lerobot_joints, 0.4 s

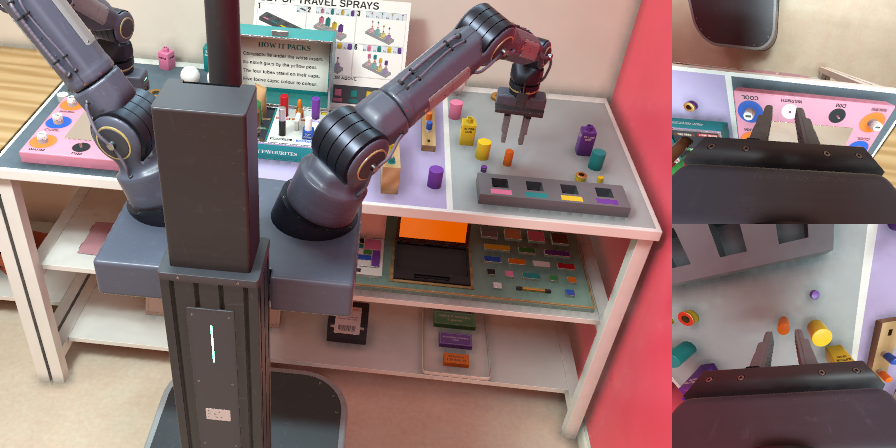R joints 40 50 4 53 -21 66 -25, 504 -578 857, -1 0 -100, 10 100 0, 30. L joints 76 14 67 128 -44 51 20, 311 308 927, 0 0 -100, -1 100 0, 32. Torso joints 515. Base. Camera -1074 -245 1749, 79 4 -61, 9 -100 5
{"right_j1.pos": 39.9, "right_j2.pos": 50.5, "right_j3.pos": 4.3, "right_j4.pos": 52.7, "right_j5.pos": -21.2, "right_j6.pos": 66.0, "right_j7.pos": -25.0, "right_grip.pos": 28, "left_j1.pos": 76.1, "left_j2.pos": 14.1, "left_j3.pos": 66.7, "left_j4.pos": 128.3, "left_j5.pos": -43.7, "left_j6.pos": 51.0, "left_j7.pos": 19.6, "left_grip.pos": 29, "t1.pos": 514.5, "forward.pos": 0.0, "left.pos": 0.0, "turn_left.pos": 0.0}

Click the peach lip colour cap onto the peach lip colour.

{"right_j1.pos": 40.3, "right_j2.pos": 51.5, "right_j3.pos": 4.2, "right_j4.pos": 53.1, "right_j5.pos": -21.2, "right_j6.pos": 64.3, "right_j7.pos": -25.0, "right_grip.pos": 28, "left_j1.pos": 76.1, "left_j2.pos": 14.1, "left_j3.pos": 66.7, "left_j4.pos": 128.3, "left_j5.pos": -43.7, "left_j6.pos": 51.1, "left_j7.pos": 19.6, "left_grip.pos": 29, "t1.pos": 514.5, "forward.pos": 0.2, "left.pos": 0.1, "turn_left.pos": 0.0}
